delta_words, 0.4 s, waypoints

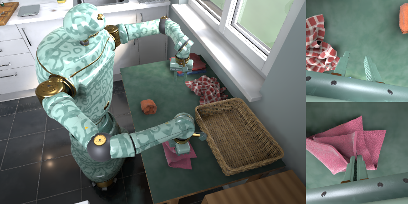R 96 790 457, -2 100 10, 20 10 -98, 3. L 134 708 838, 0 100 1, -98 0 18, 36. Base. Camera 840, -1 72 69, 100 2 0

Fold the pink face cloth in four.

R right 3 down 15 near 13 tipaway 0 open 2 L right 0 B500500500
